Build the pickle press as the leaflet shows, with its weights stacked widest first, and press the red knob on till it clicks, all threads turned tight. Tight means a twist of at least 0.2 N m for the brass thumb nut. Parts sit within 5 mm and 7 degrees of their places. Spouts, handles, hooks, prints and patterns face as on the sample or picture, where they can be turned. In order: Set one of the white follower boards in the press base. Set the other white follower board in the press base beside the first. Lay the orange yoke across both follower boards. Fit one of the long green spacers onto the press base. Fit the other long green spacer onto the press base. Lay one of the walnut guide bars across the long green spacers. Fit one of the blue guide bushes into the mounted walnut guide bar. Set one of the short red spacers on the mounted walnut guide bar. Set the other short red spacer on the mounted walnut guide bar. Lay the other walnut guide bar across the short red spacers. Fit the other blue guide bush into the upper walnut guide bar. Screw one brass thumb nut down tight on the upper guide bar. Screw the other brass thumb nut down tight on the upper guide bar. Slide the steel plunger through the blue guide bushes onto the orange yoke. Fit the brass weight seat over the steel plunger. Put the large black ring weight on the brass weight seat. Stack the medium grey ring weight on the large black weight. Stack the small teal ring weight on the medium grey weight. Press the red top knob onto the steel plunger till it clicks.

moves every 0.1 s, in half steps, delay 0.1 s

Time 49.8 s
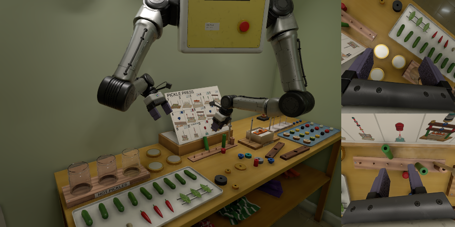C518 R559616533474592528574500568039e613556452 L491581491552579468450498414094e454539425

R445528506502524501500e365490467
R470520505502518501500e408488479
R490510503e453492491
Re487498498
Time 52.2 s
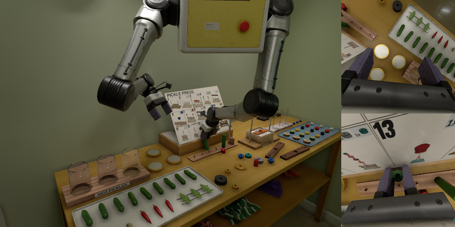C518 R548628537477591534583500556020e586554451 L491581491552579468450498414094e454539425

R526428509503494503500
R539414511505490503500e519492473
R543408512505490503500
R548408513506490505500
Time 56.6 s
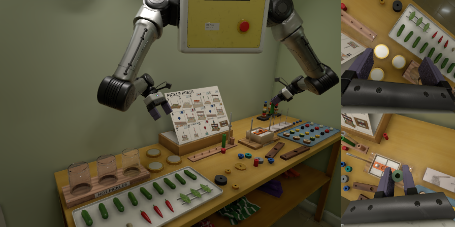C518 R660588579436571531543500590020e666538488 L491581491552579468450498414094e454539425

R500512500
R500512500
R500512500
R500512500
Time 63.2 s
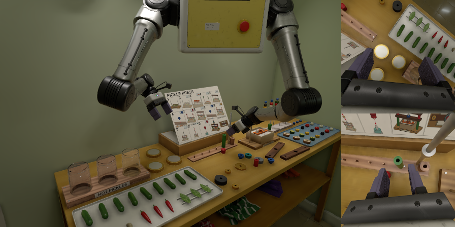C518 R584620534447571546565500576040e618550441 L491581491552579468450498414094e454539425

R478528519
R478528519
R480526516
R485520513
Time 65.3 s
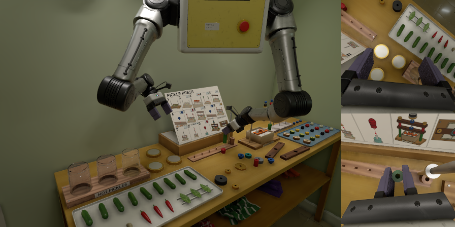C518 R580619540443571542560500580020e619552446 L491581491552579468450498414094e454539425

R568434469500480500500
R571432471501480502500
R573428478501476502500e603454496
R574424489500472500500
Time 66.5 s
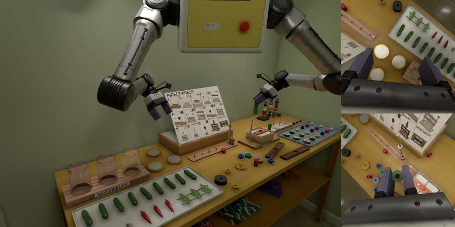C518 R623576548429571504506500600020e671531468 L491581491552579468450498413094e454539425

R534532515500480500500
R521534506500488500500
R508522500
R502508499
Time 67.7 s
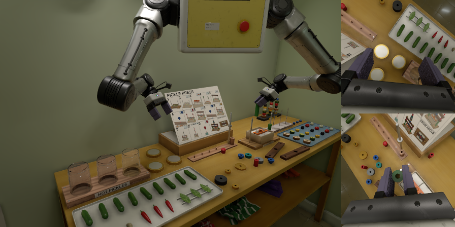C518 R622584550429570495493500600020e669534474 L491581491552579468450498414094e454539425

R477510499
R489512499
R496514499
R500514500
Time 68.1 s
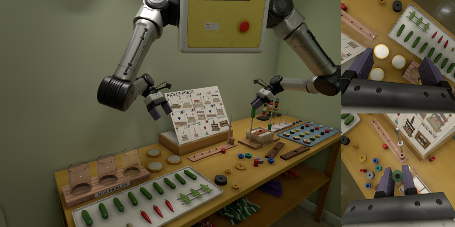C518 R619587550429570495493500600020e667536474 L491581491552579468450498414094e454539425

R500512500
R500512500
R500512500
R500512500
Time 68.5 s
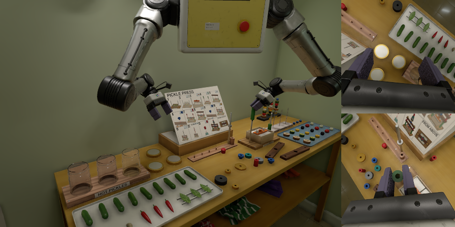C518 R619589550429570495493500600020e666537474 L491581491552579468450498414094e454539425

R500512500
R502512499
R502510499
R500506500
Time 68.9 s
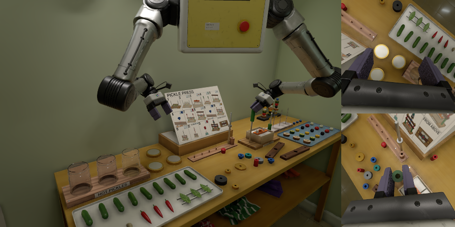C518 R619592550429570495493500600020e665538475 L491581491552579468450498414094e454539425

hold
hold
R500518500
R500540500
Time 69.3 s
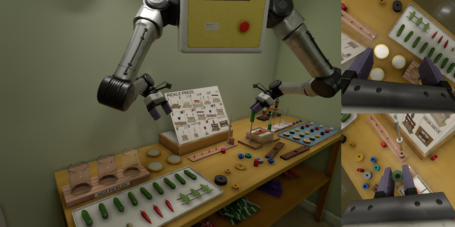C518 R619594550429570495493500600020e665538475 L491581491552579468450498414094e454539425

R498554501
R500562500
R502566499
R500566500
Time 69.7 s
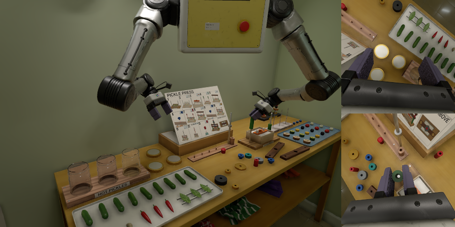C518 R619607550429570495493500600020e660543477 L491581491552579468450498414094e454539425

R500566500499500498500
R500564500
R500560500
R500552500
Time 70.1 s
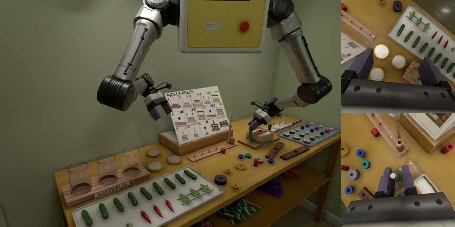C518 R619621550429570494493500600020e653547482 L491581491552579468450498414094e454539425

R500538500
R502522499
R500510500
hold
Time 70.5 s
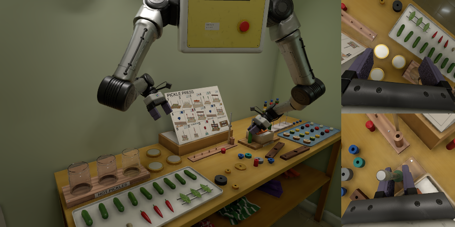C518 R619626550429570495493500600020e651549484 L491581491552579468450498414094e454539425

R500502500
hold
R499502498500500500512
hold
hold
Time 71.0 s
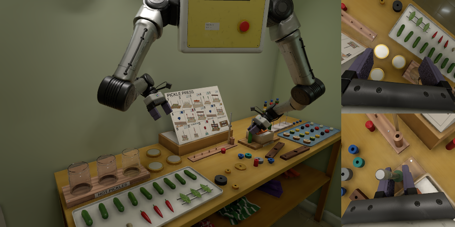C518 R619627550429570495493500600024e651549484 L491581491552579468450498414094e454539425

hold
R502498501
R513488502
R524476503
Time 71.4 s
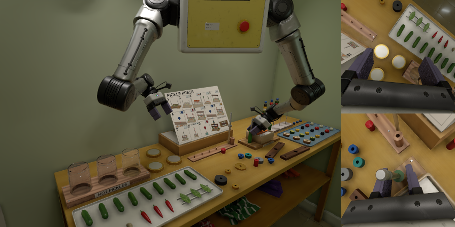C518 R619627550429570495493500600032e651549484 L491581491552579468450498414094e454539425

R532466503
R536464502499500498522
R536470496500494494500
R536480487502488487500
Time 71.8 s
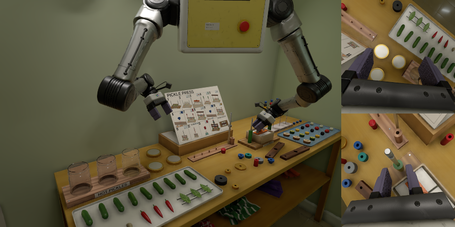C518 R627619550431572493491500600032e657545482 L491581491552579468450498414094e454539425

R549496475503484480500
R566508464503482476500
R583518455505482475500
R592524450506482477500
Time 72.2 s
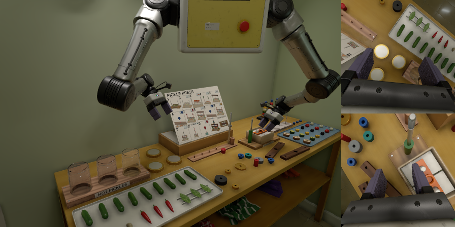C518 R641620543445583488478500598054e665538479 L491581491552579468450498414094e454539425

R593528447506480477500
R592532450507478475500
R588536453510478472500
R581540457510478472500
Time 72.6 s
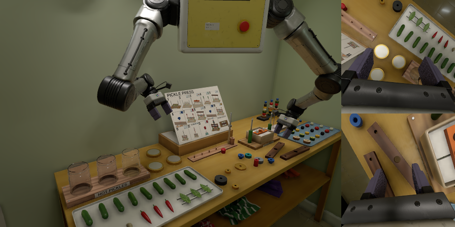C518 R662627532464592486463500593054e670533475 L491581491552579468450498414094e454539425

R573544464511478474500
R562546469512480476500
R545540476509484483500
R528530483507490488500
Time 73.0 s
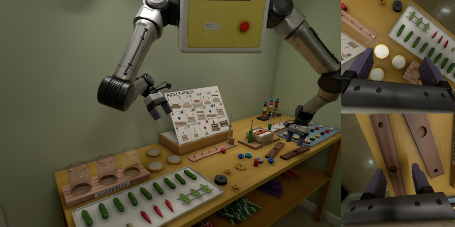C518 R675636524482598489449500586054e670533473 L491581491552579468450498414094e454539425

R515516494504496493500
hold
hold
hold
R498512499
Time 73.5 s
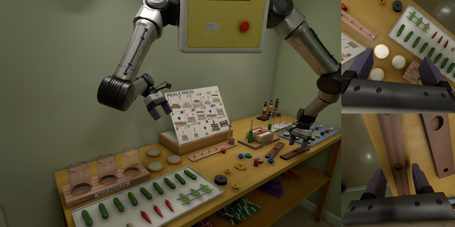C518 R677638524485598491448500585054e669534473 L491581491552579468450498414094e454539425

R495526497
R493532498
R495532497
R497526497
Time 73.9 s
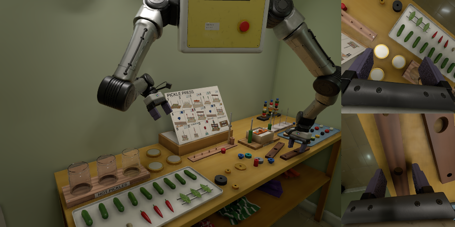C518 R676644523485598491448500585054e665538476 L491581491552579468450498414094e454539425

R496518499
R498510501
hold
hold
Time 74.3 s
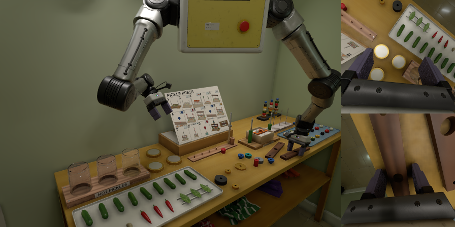C518 R676647523485598491448500585054e663540477 L491581491552579468450498414094e454539425

R499498498500500500460
R499498498500500500460
R500500500500500500460
R501500502500500500460
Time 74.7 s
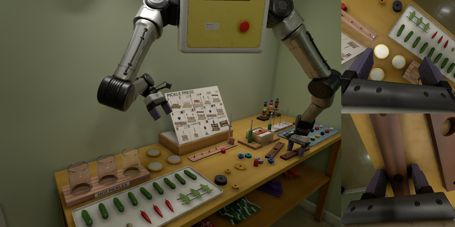C518 R675647523485598491448500585044e663540477 L491581491552579468450498414094e454539425

R500500500500500500461
R500500500
R500498500
R499482502
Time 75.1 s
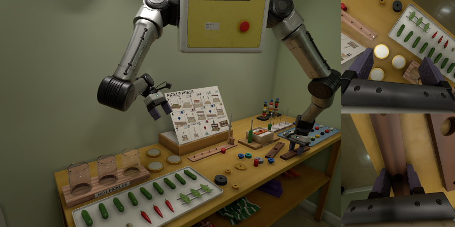C518 R675647523485598491448500585035e663540477 L491581491552579468450498414094e454539425

R495462506
R486440517
R474424533501498502500
R464414542
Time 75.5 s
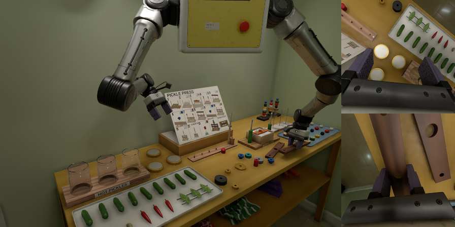C518 R672635527485599491447500585035e670533472 L491581491552579468450498414094e454539425

R459410545500498500500
R456412549500498500500
R455416553
R450422557499498502500
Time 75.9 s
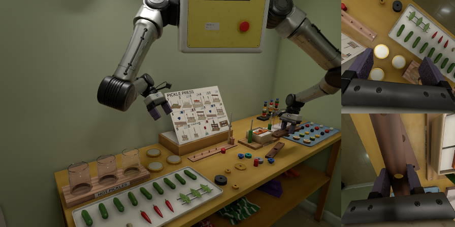C518 R663615537486599491446500584035e676526473 L491581491552579468450498414094e454539425

R445428562
R439440570500498500500
R438450573
R438460571500498500500
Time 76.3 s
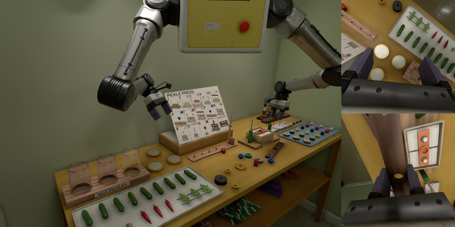C518 R650602552486598490445500584035e675528482 L491581491552579468450498414094e454539425

R442472565
R456488549500498500500
R474502531
R488506514
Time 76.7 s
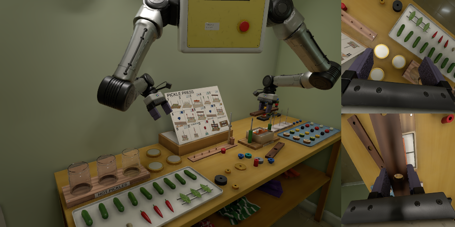C518 R640598563486598490444501583035e670533492 L491581491552579468450498414094e454539425

hold
hold
hold
hold
R502508499
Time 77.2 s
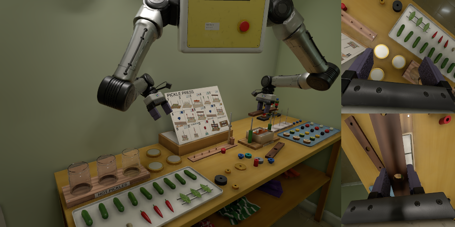C518 R640599564486598490444500583035e670534492 L491581491552579468450498414094e454539425

R502516499
R499518498
R500516500
R500514500
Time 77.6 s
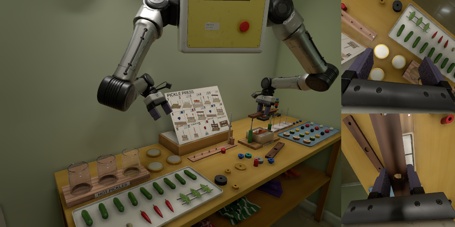C518 R640602563486598490444500583035e669535492 L491581491552579468450498414094e454539425

R500512500
R500512500
R500512500
R500512500
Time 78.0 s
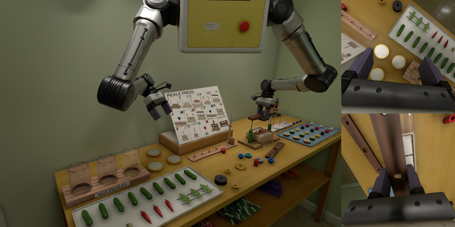C518 R640605563486598490444500583035e667536492 L491581491552579468450498414094e454539425

R500512500
R500512500
R500510500
R500506500
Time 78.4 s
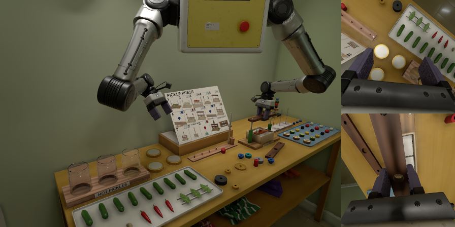C518 R640608563486598490444500583035e666537493 L491581491552579468450498414094e454539425

hold
hold
R501512502
R501528502
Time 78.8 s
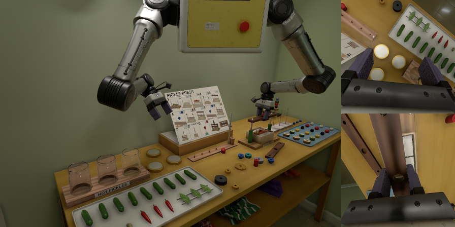C518 R640609563486598490444500583035e666538493 L491581491552579468450498414094e454539425

R500542500
R500548500
R500544500
R500534500
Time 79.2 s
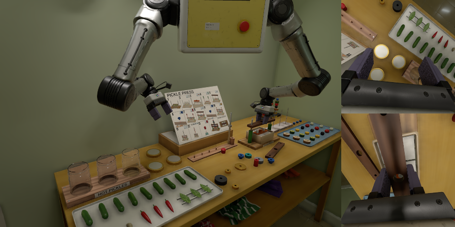C518 R640619563486598490444500583035e661541494 L491581491552579468450498414094e454539425

R500524500
R500514500
R500506500
hold
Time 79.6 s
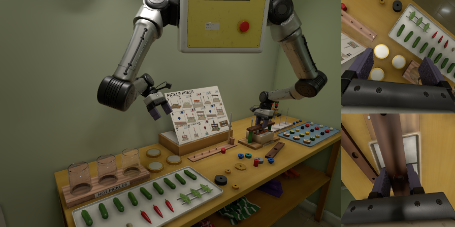C518 R640623563486598490444500583035e660542495 L491581491552579468450498414094e454539425

hold
R500500500500498500511
hold
hold
hold
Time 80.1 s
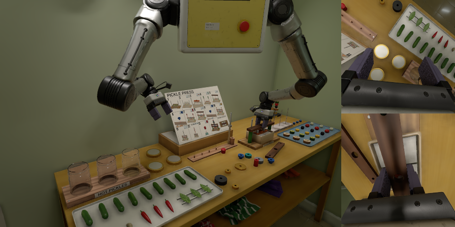C518 R640623563486598490443500582035e660542495 L491581491552579468450498414094e454539425

hold
hold
R499492498
R499478498
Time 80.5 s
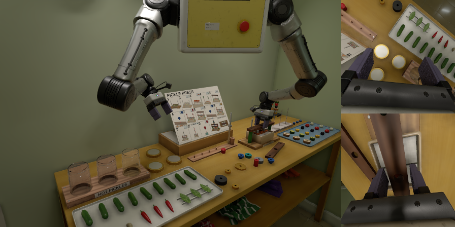C518 R640622563486598490443500582046e660542495 L491581491552579468450498414094e454539425

R499464488501502502503
R498456471499506502500
R494462445495508506500
R489474422496510507500
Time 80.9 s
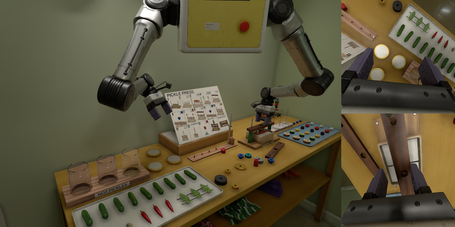C518 R639614557483598489446500584049e665538488 L491581491552579468450498414094e454539425

R487488406497510505500
R486500402497510505500
R486510404496510507500
R489518405496510507500
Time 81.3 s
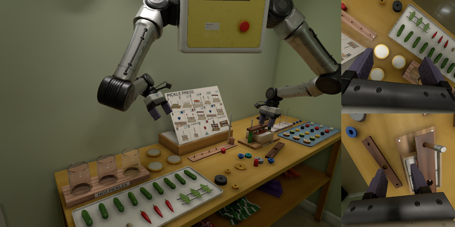C518 R636613536478597489453500588049e669533471 L491581491552579468450498414094e454539425

R487528406495510506500
R486536410497510505500
R487544414498510507500
R490552415498510507500
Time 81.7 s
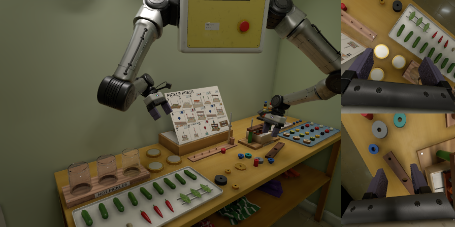C518 R633620516473596488460500592049e667530457 L491581491552579468450498414094e454539425

R489556422497508505500
R490556430497508505500
R492548444499506504500
R493536462499504502500
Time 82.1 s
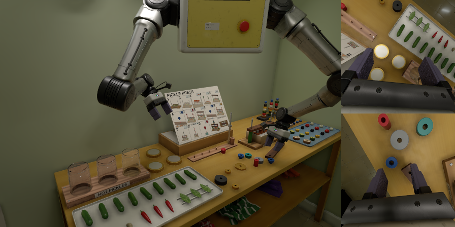C518 R631632501468594489466500594049e662532449 L491581491552579468450498414094e454539425

R494522481
hold
hold
hold
R498512499
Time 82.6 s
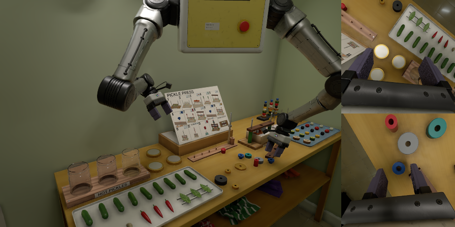C518 R630635498468594489467500594049e660533449 L491581491552579468450498414094e454539425

R493524496
R488528495
R491528497
R493524498
